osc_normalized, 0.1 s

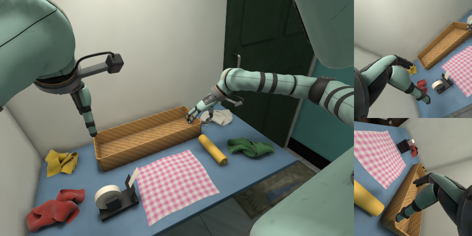R 578 -118 937, 34 1 -94, 16 99 7, 81, tips 13 -10 103, 18 89 104, 3 90 105. L 434 262 1170, 0 0 -100, -100 0 0, 81, tips 13 10 103, 18 -89 104, 3 -90 105. Base. Camera 64 246 1370, 74 -37 -56, -49 -87 -8

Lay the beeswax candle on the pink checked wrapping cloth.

[-0.082, -0.030, -0.051, -0.003, 0.121, 0.029, -1.00, 0.000, 0.000, 0.000, 0.000, 0.000, 0.000, 0.000, 0.000, 0.000, 0.000, 0.000, 0.000, 0.000, 0.000, 0.000, -1.00, 0.000, 0.000, 0.000, 0.000, 0.000, 0.000, 0.000, 0.000, 0.000, 0.000, 0.000, 0.000]
